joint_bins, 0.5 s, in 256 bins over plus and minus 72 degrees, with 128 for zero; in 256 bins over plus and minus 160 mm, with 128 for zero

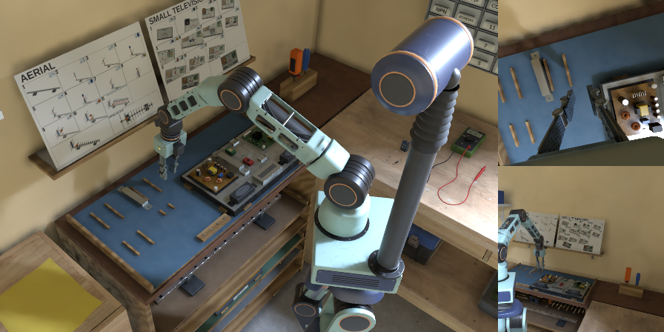R joints 19 56 -12 78 14 37 -4, 608 -291 102, 16 -9 -98, -53 -85 0, 30. Torso joints 439. Base. Camera 173 936 1299, 9 -73 -68, -99 -14 1

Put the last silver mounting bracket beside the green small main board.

111 138 123 112 127 120 145 56 128 128 128 128
